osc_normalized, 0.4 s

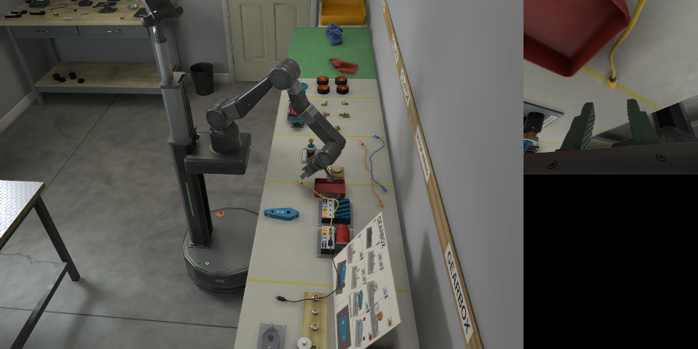R 468 -189 78, -42 39 -82, -67 -74 0, 37. Base. Camera 511 -1749 1350, -12 77 -63, 99 12 -5

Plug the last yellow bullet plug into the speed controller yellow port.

[-0.116, 0.080, -0.308, 0.003, 0.005, -0.146, 0.45, 0.000, 0.000, 0.000]
